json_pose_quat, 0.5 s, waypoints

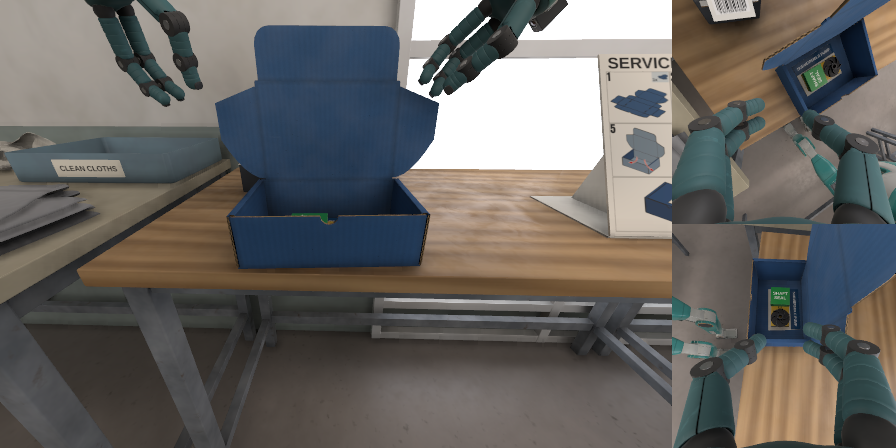R 550 -141 220, 3 64 -77, 100 5 8, 41, tips 0 -29 145, 12 29 146, -12 29 146. L 562 191 216, 12 -35 -93, -52 -82 24, 41, tips 0 30 145, 12 -29 146, -12 -29 146. Base. Head -1 26. Camera 192 -2 197, 90 -1 -44, -2 -100 0
{"right": {"position": [0.550, -0.141, 0.220], "rotation": [0.222, -0.638, -0.689, -0.261], "gripper": 0.041, "thumb": [0.000, -0.029, 0.145], "index": [0.012, 0.029, 0.146], "middle": [-0.012, 0.029, 0.146]}, "left": {"position": [0.562, 0.191, 0.216], "rotation": [0.157, 0.948, -0.258, 0.104], "gripper": 0.041, "thumb": [0.000, 0.030, 0.145], "index": [0.012, -0.029, 0.146], "middle": [-0.012, -0.029, 0.146]}, "base": [0.000, 0.000, 0.000], "head": [-0.017, 0.452]}

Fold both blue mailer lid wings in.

{"right": {"position": [0.614, -0.142, 0.273], "rotation": [0.365, -0.539, -0.613, -0.448], "gripper": 0.030, "thumb": [0.000, -0.022, 0.144], "index": [0.012, 0.023, 0.146], "middle": [-0.012, 0.024, 0.146]}, "left": {"position": [0.609, 0.187, 0.229], "rotation": [0.135, 0.738, -0.621, 0.226], "gripper": 0.036, "thumb": [0.000, 0.026, 0.146], "index": [0.012, -0.026, 0.146], "middle": [-0.012, -0.026, 0.147]}}
